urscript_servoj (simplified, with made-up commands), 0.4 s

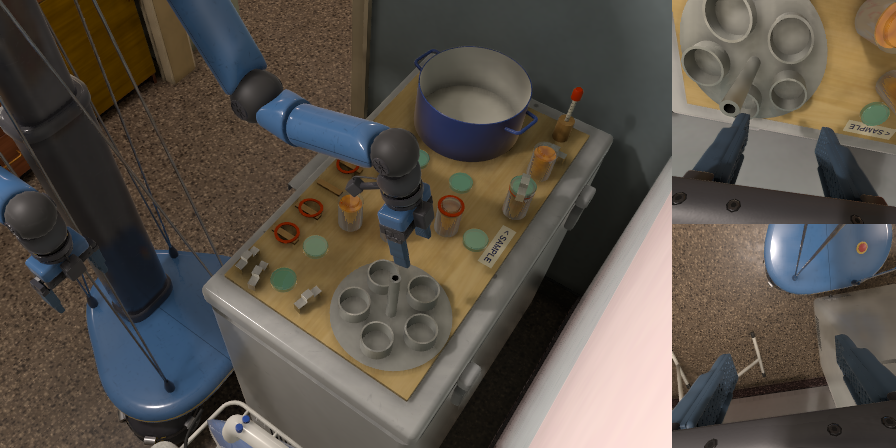R joints 0 -44 139 0 -95 0, 174 -216 953, 0 0 -100, 0 100 0, 94. L joints -5 30 81 -2 -97 6, 653 175 1034, 24 1 -97, -4 100 0, 64. Torso joints 807. Base. Camera 922 -407 2000, -34 46 -82, 81 59 -1
right: servoj([-0.0004, -0.7686, 2.4309, -0.0005, -1.6627, 0.0004])
right: rq_move(0)
left: servoj([-0.0824, 0.5193, 1.4094, -0.0316, -1.6921, 0.1119])
left: rq_move(81)
set_torso([0.807])
set_base([0.000, 0.000, 0.0000])

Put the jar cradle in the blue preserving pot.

right: servoj([-0.0058, -0.7687, 2.4311, -0.0007, -1.6628, 0.0057])
left: servoj([-0.1877, 0.4984, 1.4043, -0.0623, -1.5947, 0.1731])
set_base([0.000, 0.000, -0.0002])
